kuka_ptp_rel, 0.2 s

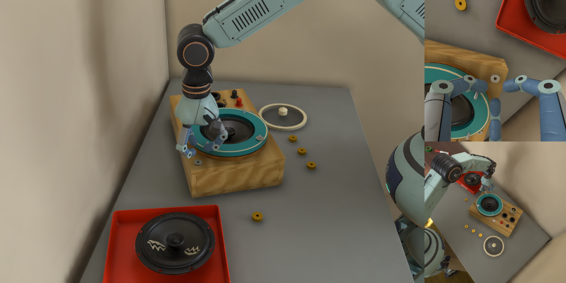R joints -19 43 77 -2 56 7, 564 199 130, 0 0 -100, 97 24 0, 28, tips 0 -22 133, 19 11 133, -19 11 133. Torso joints 318. Base. Camera 318 918 688, 23 -78 -58, -96 -28 1

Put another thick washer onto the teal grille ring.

PTP_REL {A1 -0.09, A2 0.41, A3 -0.44, A4 -0.10, A5 0.16, A6 -0.06}
